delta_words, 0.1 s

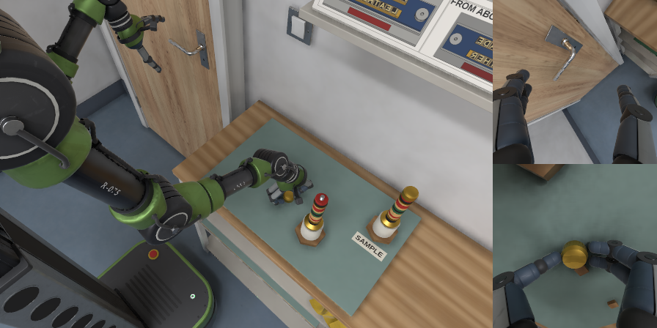R 116 960 512, 0 100 0, -96 0 -28, 36, tips 0 -27 130, 12 26 131, -12 26 131. L -282 658 883, 37 76 54, -3 59 -81, 126, tips 0 75 145, 12 -74 147, -12 -74 147. Base. Camera 1775, -2 83 56, 100 2 0

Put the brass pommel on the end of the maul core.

R right 0 close 9t500505500i500495500m500495500 L right 0 B500500500
